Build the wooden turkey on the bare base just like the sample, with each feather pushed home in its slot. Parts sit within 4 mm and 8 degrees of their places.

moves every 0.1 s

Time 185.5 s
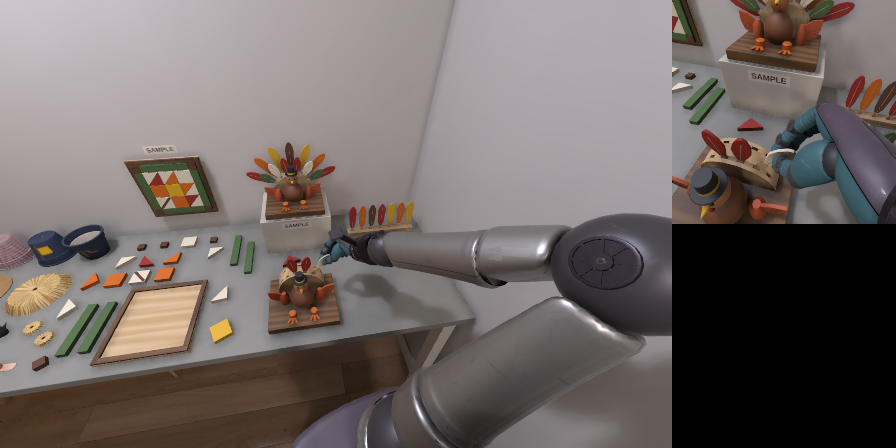C540 R493635369444583499491495599000t515539624i523553625m506553625r490543556l478542551e563542282 E480540

R495506497
hold
R497502498
hold
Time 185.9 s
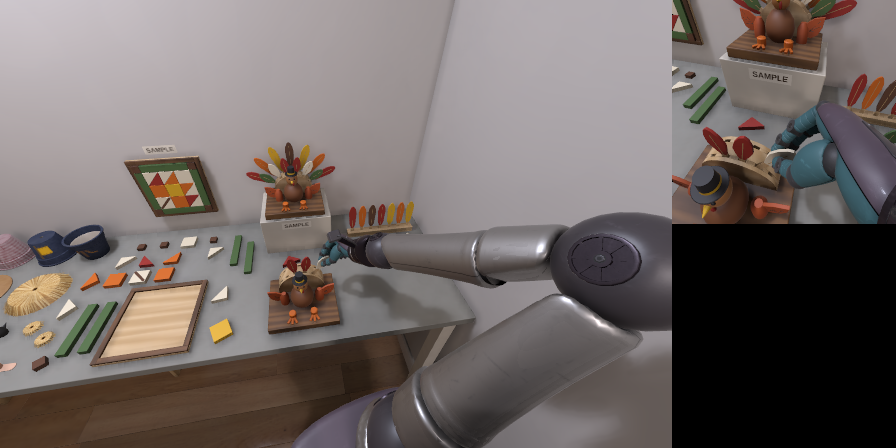C540 R492636369444583500491494599000t515539624i523553625m506553625r490543556l478542551e564542284 E480540

hold
Rt501515495i499493498
R498501498500500499500t502522491i498489496m499489494
R496501498500500497500t503524490i498488495m499488494
R494502498500500496500t503524489i497487494
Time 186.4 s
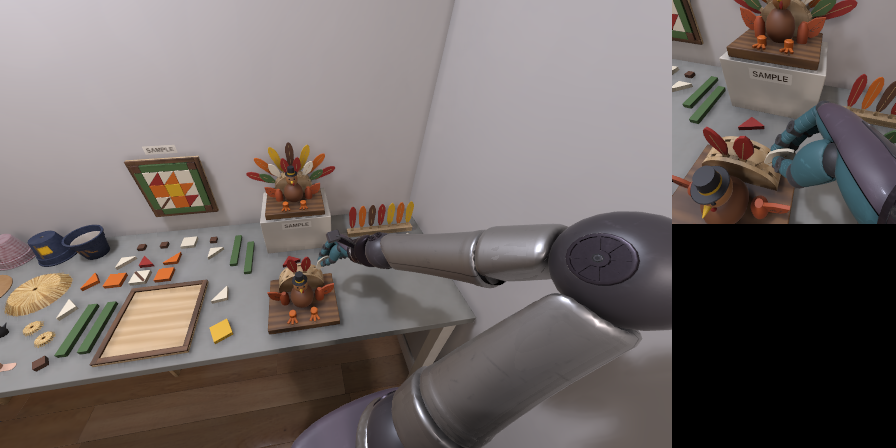C540 R492636369445584500491494599000t515539624i523553625m507553625r490543556l478542551e563542284 E480540

R492506498m498488493
R492510498i497488495
R492512497
R493511497
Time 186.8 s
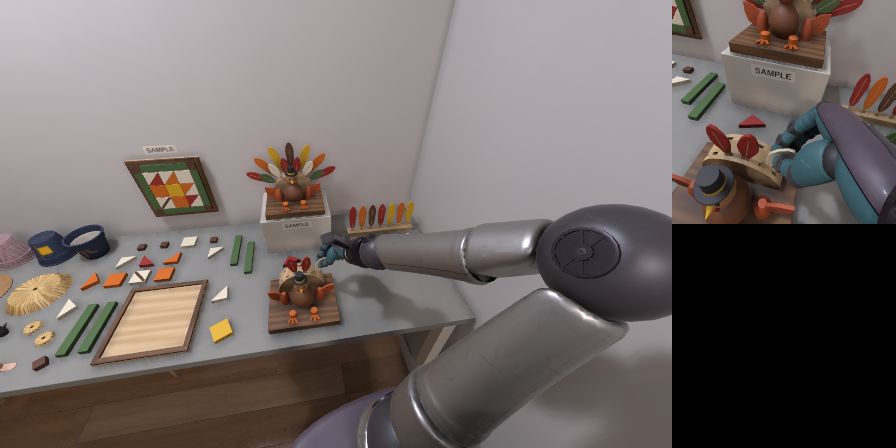C540 R490638369447585500491495599000t514540623i523553625m504553625r490543556l478542551e561542286 E480540

R494508497500499500500
hold
hold
hold
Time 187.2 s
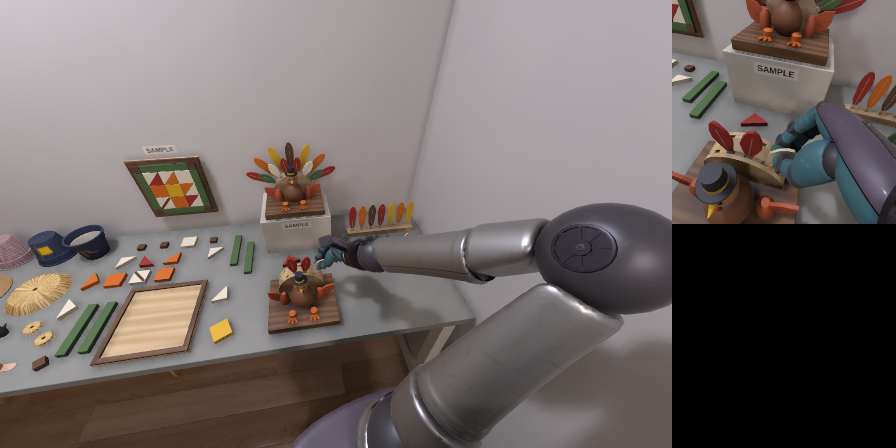C540 R489639369447585500491494599000t514540623i523553625m504553625r490543556l478542551e563543288 E480540

R499501499t502518493i498490496m501491496
R500500499t501506498i500496499m501497499
Rt500499500i500501500m500501500
Rt500497500i500503500m499503500
Rt500496500i500505500m499505500
